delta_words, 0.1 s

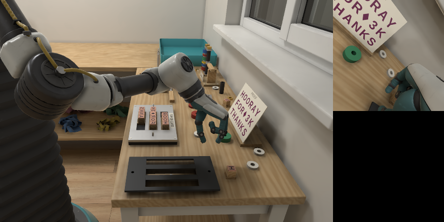R 135 401 599, 0 98 -19, 100 0 1, 15, tips 15 26 124, 16 68 125, 6 44 74, -10 41 66, -21 39 60. Base. Camera 473, 1 46 89, 100 -2 0

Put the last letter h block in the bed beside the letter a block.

R right 33 near 51 tipnear 3 cw 1 close 1t500500500i500500500m500500500r500500500l500500500 B500500500
